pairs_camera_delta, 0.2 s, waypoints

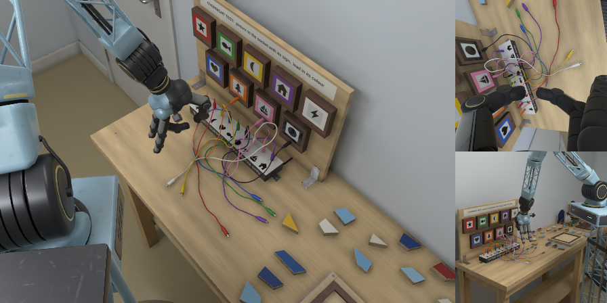R -100 -79 1214, 39 50 77, -88 46 15, 17, tips 0 -22 157, 30 121 160, 0 19 160, -30 124 157. Base. Camera 1156, 0 -60 -80

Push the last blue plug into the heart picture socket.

position x=+13 y=+32 z=-14 rotation rx=-3.9 ry=-4.4 rz=+0.0 grip=-1 thumb thumb_x=+0 thumb_y=+0 thumb_z=+0 index index_x=+0 index_y=+3 index_z=-3 middle middle_x=+0 middle_y=+0 middle_z=+0 ring ring_x=+0 ring_y=+0 ring_z=+0 | base forward=+0 left=+0 turn_left=+0.0
